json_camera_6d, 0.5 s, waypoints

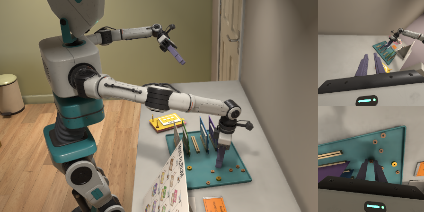R 249 234 1447, -8 85 52, -22 49 -84, 24. L 121 -241 1879, 52 74 -44, -46 -19 -87, 22. Base. Camera 1761, -6 -87 -49
{"right": {"position": [0.249, 0.234, 1.447], "rotation": [0.972, 0.184, -0.149, -0.222, 0.488, -0.844], "gripper": 0.024}, "left": {"position": [0.121, -0.241, 1.879], "rotation": [0.722, -0.648, -0.242, -0.462, -0.191, -0.866], "gripper": 0.022}, "base": [0.000, 0.000, 0.000]}

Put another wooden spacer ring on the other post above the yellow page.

{"right": {"position": [0.249, 0.234, 1.446], "rotation": [0.972, 0.182, -0.148, -0.220, 0.489, -0.844], "gripper": 0.000}, "left": {"position": [0.121, -0.241, 1.880], "rotation": [0.725, -0.650, -0.228, -0.454, -0.203, -0.867], "gripper": 0.022}, "base": [0.000, 0.000, 0.000]}
